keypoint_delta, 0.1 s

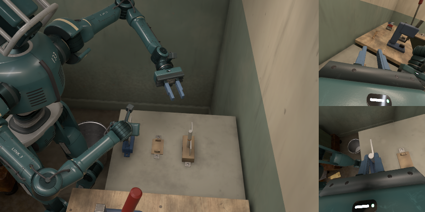R -108 1065 911, 4 71 71, 100 0 -6, 15. L 85 904 932, 32 20 -93, -94 -3 -33, 30. Base. Camera 1170, 1 72 70, 100 -2 0

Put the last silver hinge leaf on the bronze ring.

R500500500483500501517500499 L500500500 B500500500
